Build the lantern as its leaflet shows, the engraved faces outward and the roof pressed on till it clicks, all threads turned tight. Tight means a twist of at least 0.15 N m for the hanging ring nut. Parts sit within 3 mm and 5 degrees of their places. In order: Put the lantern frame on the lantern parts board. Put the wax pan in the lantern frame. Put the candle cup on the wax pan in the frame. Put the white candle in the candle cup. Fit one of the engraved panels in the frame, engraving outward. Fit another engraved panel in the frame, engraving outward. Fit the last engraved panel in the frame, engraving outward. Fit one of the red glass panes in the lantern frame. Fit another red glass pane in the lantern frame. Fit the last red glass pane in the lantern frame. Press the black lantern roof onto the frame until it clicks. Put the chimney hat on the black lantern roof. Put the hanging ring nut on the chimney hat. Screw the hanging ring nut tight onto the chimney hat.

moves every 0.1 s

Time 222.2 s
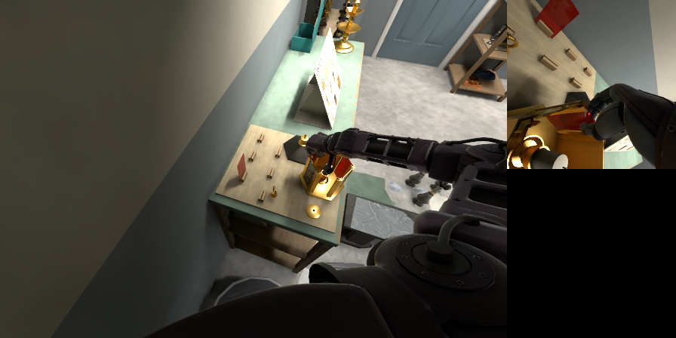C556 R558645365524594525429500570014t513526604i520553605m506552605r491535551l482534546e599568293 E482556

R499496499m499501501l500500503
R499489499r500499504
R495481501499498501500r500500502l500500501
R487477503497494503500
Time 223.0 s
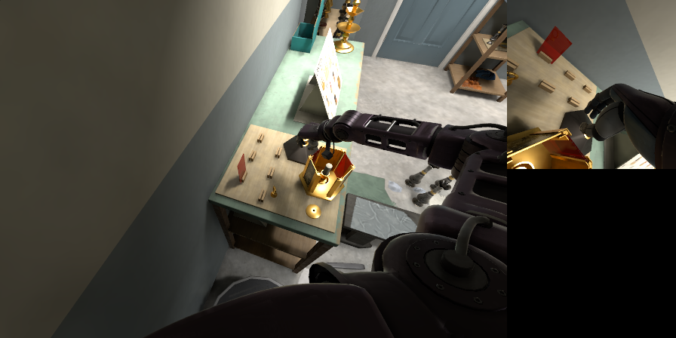C556 R547636366512598516421499562015t513525604i520553605m505553605r491534556l482534550e598564297 E482556

R469497498488494510500
R459497497484493512500
R450498495481491513500
R446499495482491512500
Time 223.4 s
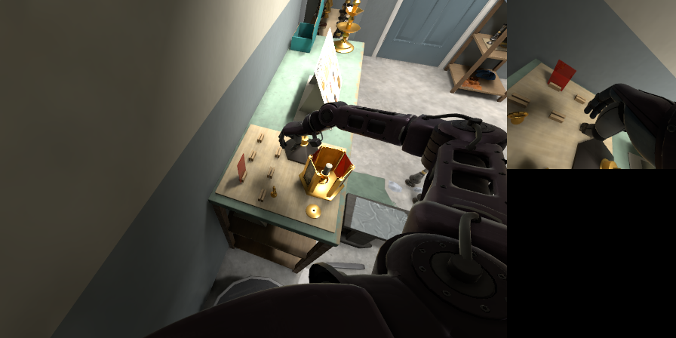C556 R530635364495600494415499553015t513525604i520553605m505553605r491534556l482533550e590567304 E482556

R445501494485491509500
R446502494488491507500
R447503493491491505500
R448504493494492503500e463509517
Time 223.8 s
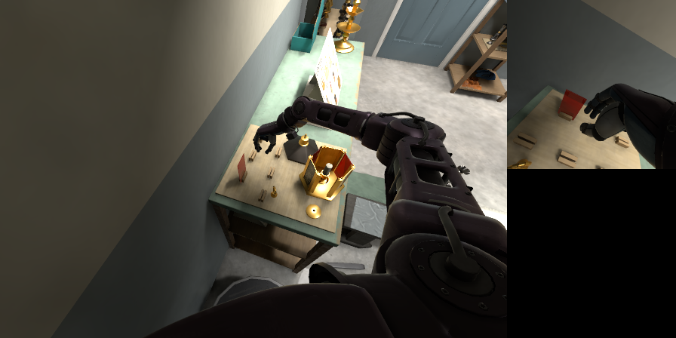C556 R508636361488596477409499542015t513525604i520553605m505553605r491534556l482533550e575573313 E482556

R453504493495493501500
R461504494495495501500
R470504495496496501500
R479504496497498501500
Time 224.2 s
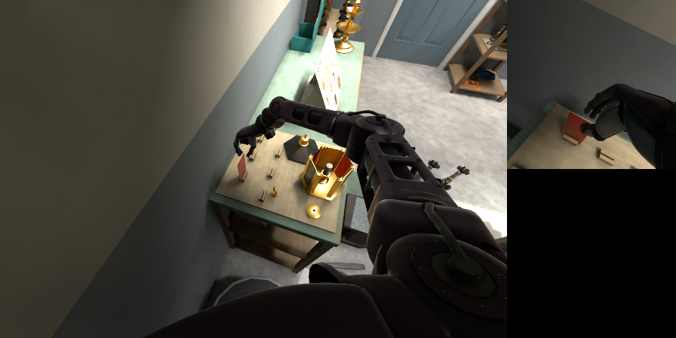C556 R493638359488595469406500535015t513525604i520553605m505553605r491534556l482533550e562576318 E482556

R487503497498499501500
hold
hold
hold
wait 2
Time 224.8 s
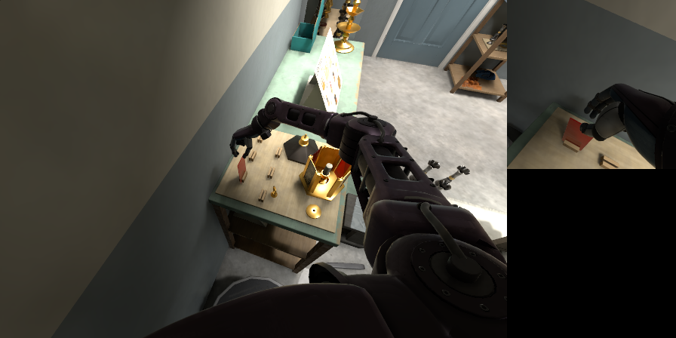C556 R491639359488594468406500534015t513525604i520553605m505553605r491534556l482533550e559577318 E482556

R499504499
R499510499500500499500
R500516498
R500518498t500504500i500495500m500495500
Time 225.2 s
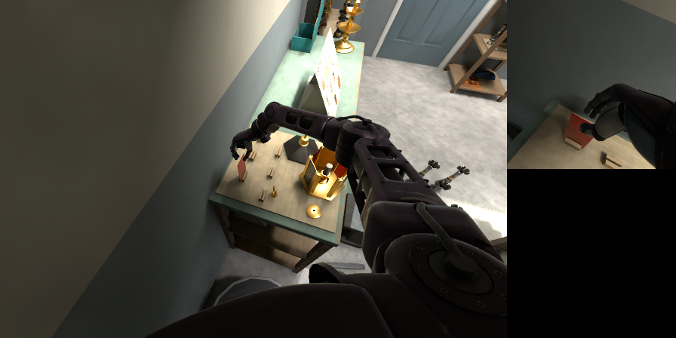C556 R491643359489594468406500534015t513525604i520553605m505553605r491534556l482533550e557579318 E482556

R500515499
R500511499500500500500i500494500m500494500
R500506498t500503501i500494500m500494500
Rt500503501i500494500m500495500
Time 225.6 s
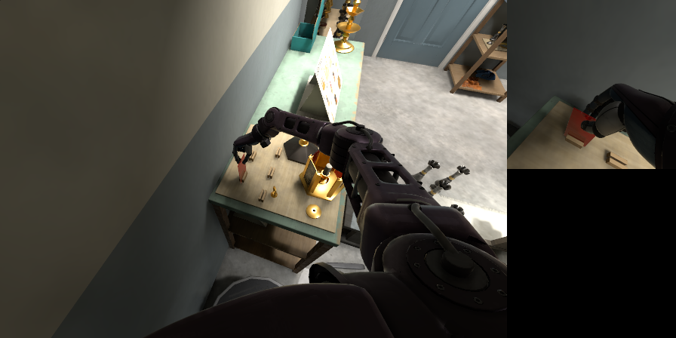C556 R491647358488594468406500534003t513530605i520546606m505545606r491534556l482533550e555582317 E482556

R499500499t500504500i500495499m500495499
Rt500506499
Rt500510497i499495499m500496498r500500499
Rt502525489i497489495m499490494r500500498l501500498
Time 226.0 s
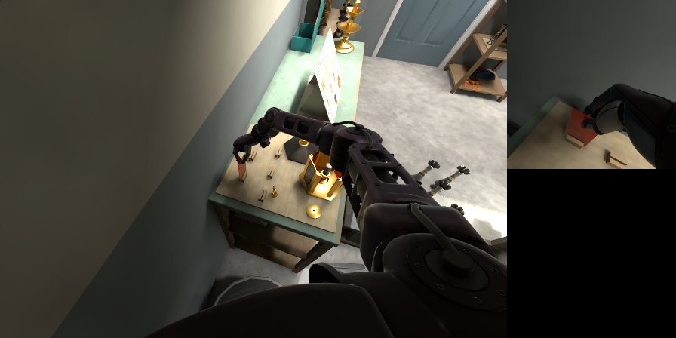C556 R491648359488594468406500534000t513532605i520543606m505543605r491534555l482533550e555582317 E482556

Rt505535478i494482490m498483488r500500497
R500495499t506537475i494481489m499482487l501500498
R500488499t506537476m499482488r500500498l501500498
R501478497500502500500i494481489r500500498
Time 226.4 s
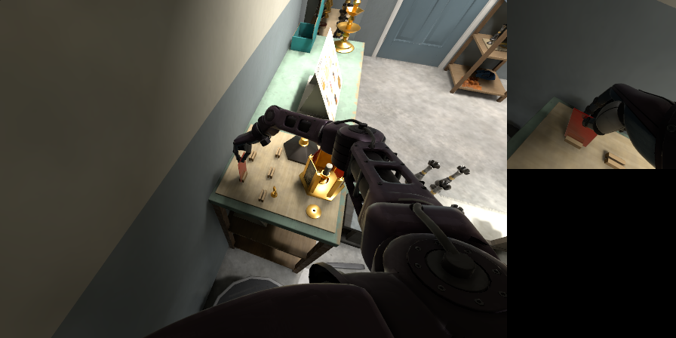C556 R491645359488594468406500535000t513534604i520542605m505543605r492533552l483533547e556581317 E482556

R503471493500504501500t506536477i494480489m498482488r500500498l500500498e525481501
R511468486501510502500r500500498l500500498
R523469477501518503500
R533472470501524505500r500500498l500500498
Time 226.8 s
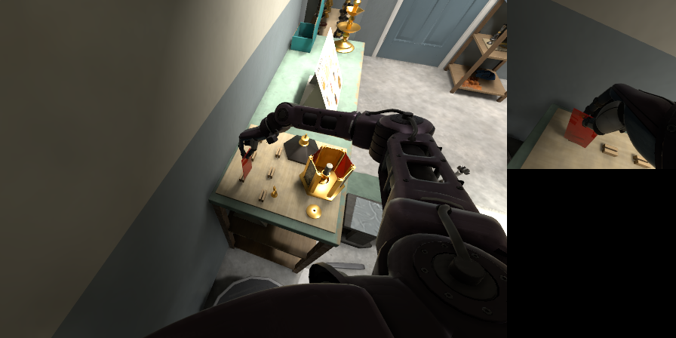C556 R498633353480594472414497551000t513534604i520542605m505542605r492533550l482533545e572573315 E482556

R540474467502527507500
R537478471502525507500
R528482477501519506500r500501499l500501499
R522487483501516504500
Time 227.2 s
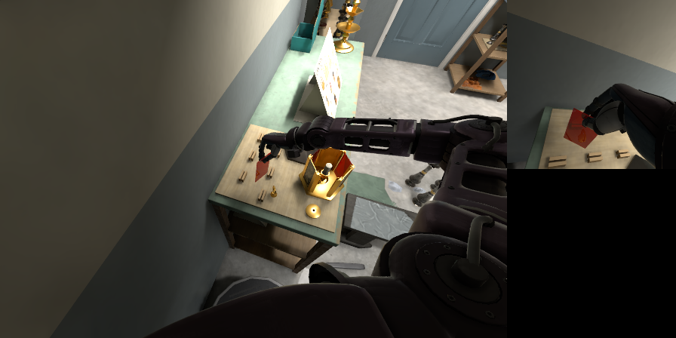C556 R511624343465592484435488575000t513534604i520542605m505542605r492534549l482533544e593563302 E482556

R520489485501515503500
R521489487501514503500
R523489489501515502500r500501499l500501499
R523490490501515501500
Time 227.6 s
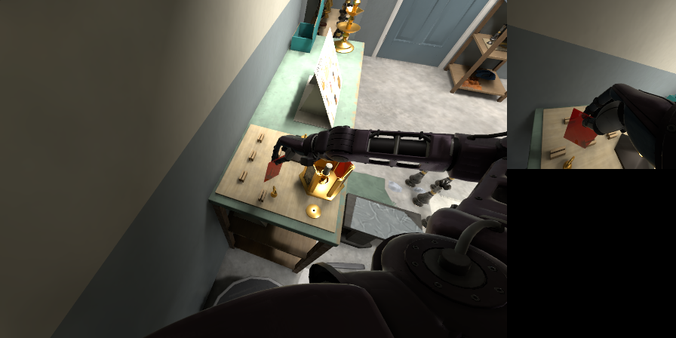C556 R520620339460591494453485587000t513534604i520542605m505542605r492535548l482534543e603561291 E482556

R523490491500515500500
R527488492499518500500
R537485493498524499500r500501499
R545483494497529498500
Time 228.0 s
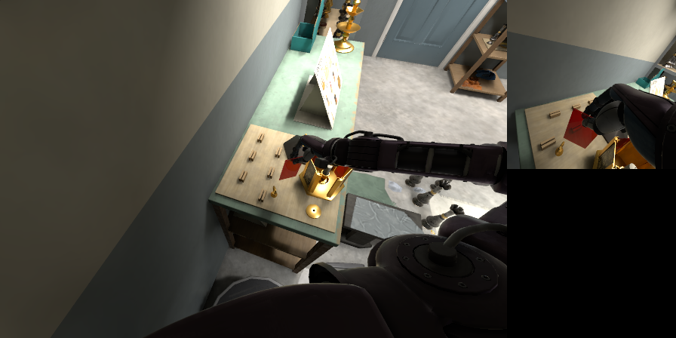C556 R534614336460592504480487597000t513534604i520542605m505542605r492535547l482535542e609554280 E482556

R548483496495530498500
R548486501494529498500
R548491505493527499500
R545496508494523499500
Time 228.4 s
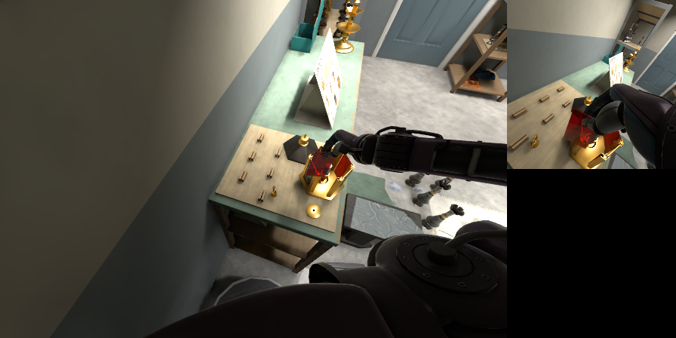C556 R554610337465593511519495598000t513534604i520542605m505542605r492536547l482535542e613545270 E482556

R538500510495517499500
R529502510496511499500
R520503508497507499500
R511503505498504499500
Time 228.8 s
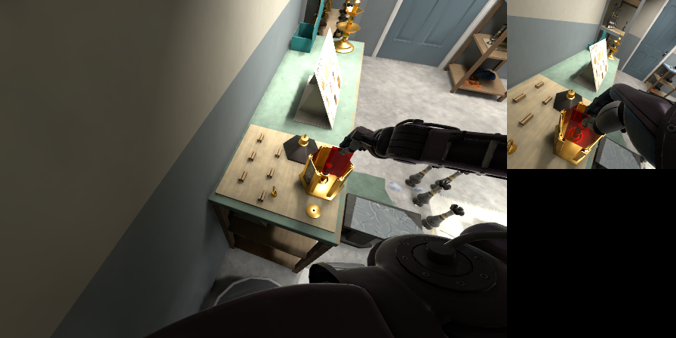C556 R565611340468594512533500594000t513534604i520542605m505542605r492536547l482535542e613542267 E482556

R504501502
R500500500
hold
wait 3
R498500501
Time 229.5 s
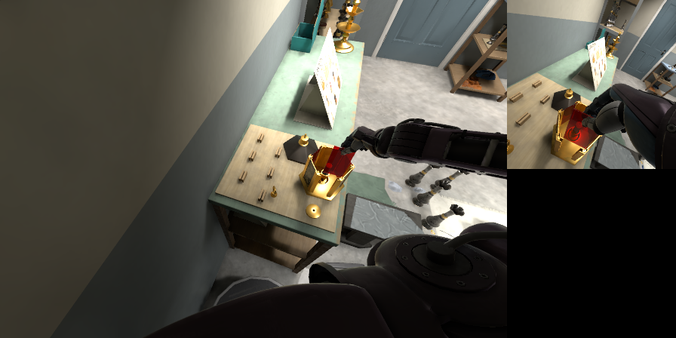C556 R566611341468594511534500594000t513534604i520542605m505542605r492536547l482535542e613542267 E482556

hold
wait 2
R499500499
R498502498500500501500
R497503498
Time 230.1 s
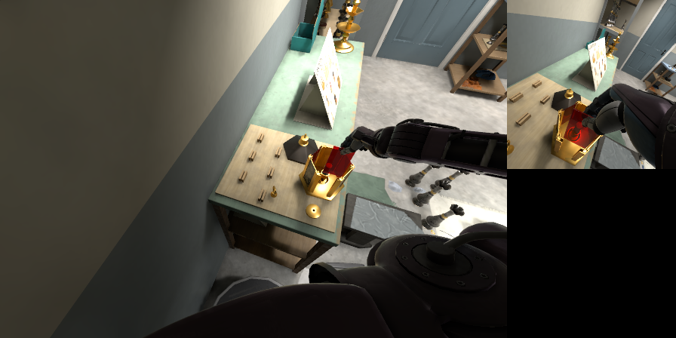C556 R566611341468594511534500594000t513534604i520542605m505542605r492536547l482535542e613542268 E482556

R497504498501499501500
R498505498
R499505498
R498505499
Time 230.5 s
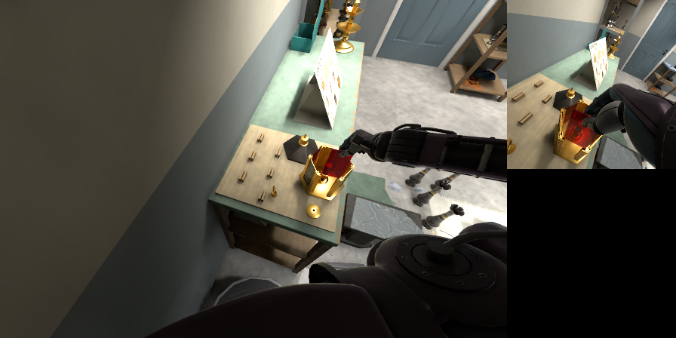C556 R565613340467593512533500594000t513534604i520542605m505542605r492536547l482535542e613543268 E482556

R498505500
R499505500
R499505499
R499505499
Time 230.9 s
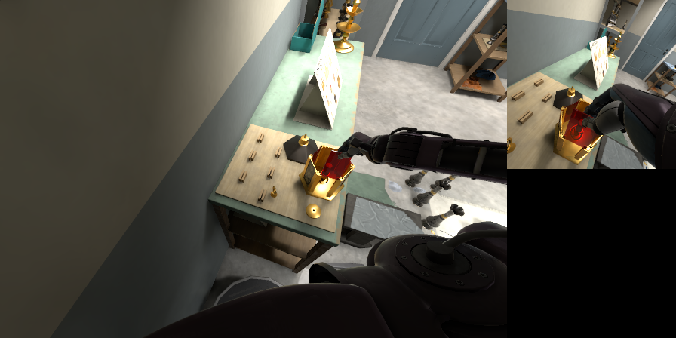C556 R565616340466593512533500594000t513534604i520542605m505542605r492536547l482535542e613543269 E482556

R499505499
R499505499
hold
hold
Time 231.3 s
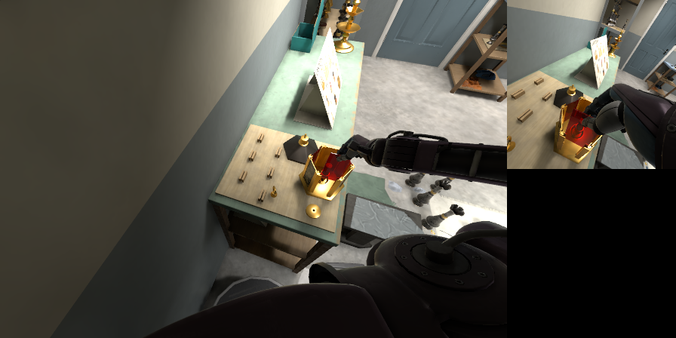C556 R565618340466593512533500594000t513534604i520542605m505542605r492536547l482535542e613544269 E482556

hold
R498507499
R498515497
R497522496
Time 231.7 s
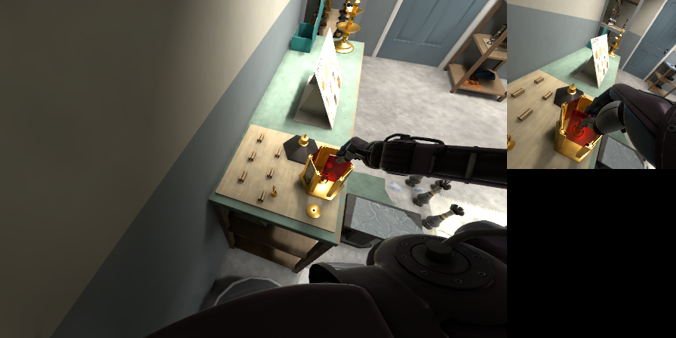C556 R565619340467593512533500594000t513534604i520542605m505543605r492536547l482535542e613545270 E482556

R497526496
R498532497
R499536499
R499536500
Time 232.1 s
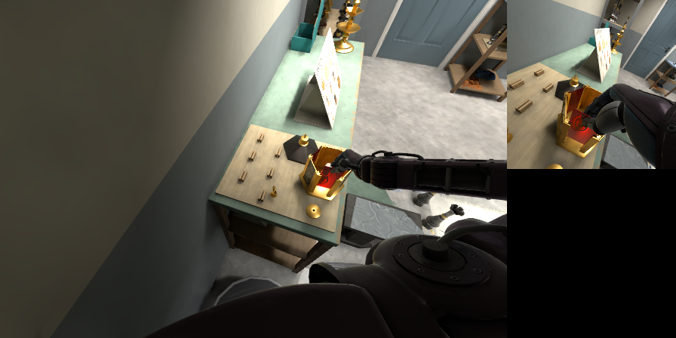C556 R565633339466593512533500594000t513534604i520542605m505543605r492536547l482535542e611551275 E482556

R499533499
R499525499500500500500
R498518499
R498509499t507536476m498483489
